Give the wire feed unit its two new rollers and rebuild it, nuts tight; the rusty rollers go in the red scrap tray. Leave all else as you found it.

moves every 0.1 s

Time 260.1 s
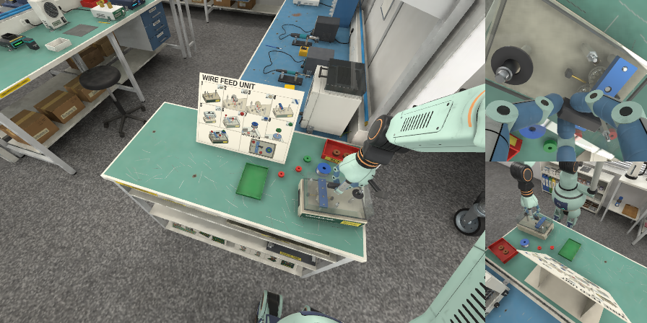C554 R582644327495600501402495518010t500488645i511507646m488507646e566520267

R500504500
R500504500
R500504500t500516490i466488473m532487477
R500505500
R500504500
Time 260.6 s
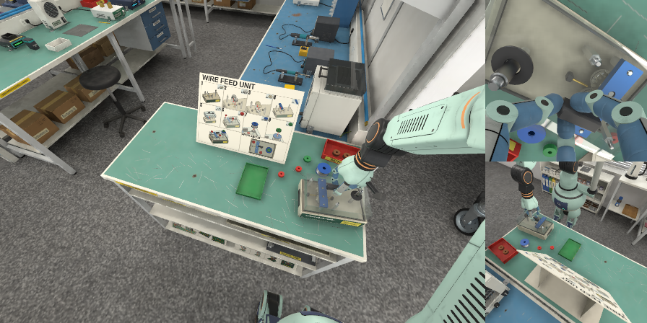C554 R582647327494600500402494518010t500488645i511507646m488507646e567521269

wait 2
Rt500508496i481493489m518493491
R500499500t500500501i499500500m501500500
Rt500498500i502501500m498501500
Rt500496500i503502500m497502500
Rt500490499i508505499m492505499
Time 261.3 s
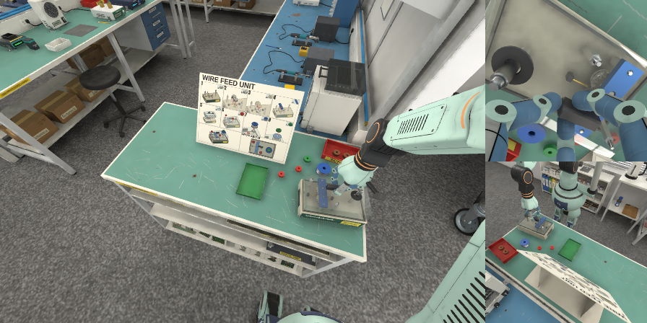C554 R582647327495600501402495518016t500486645i514508647m485508647e567521269

Rt500489500i509506499m491506499
Rt500492501i507504500m493504500
Rm497502500
R500498500i501500501
R500492500t500499501
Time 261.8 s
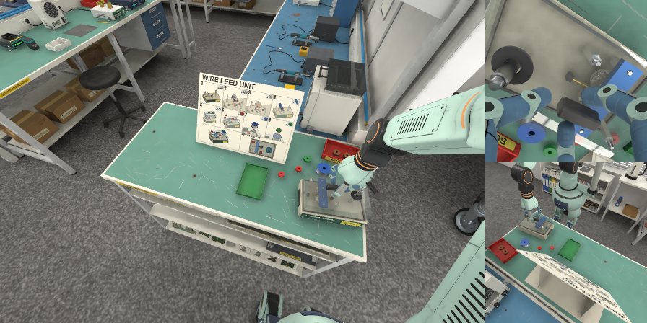C554 R582647327495600500402495518035t500475646i522513646m478513646e567521269

R499485501
R496477506500498500500
R491474514500496500500t500501500i499500500
R483481527500491499500m501499501
R477493538500486499500
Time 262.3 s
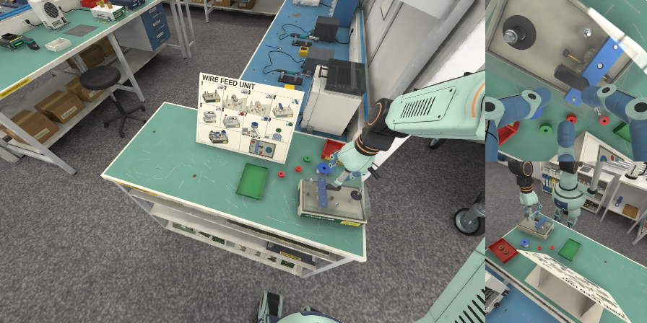C554 R578636334495600500401495511034t500475647i522513647m478513646e564519267

R475505542501483499500
R476512541501482499500
R477519539501482499500
R478526536501482499500
R481534530501482499500
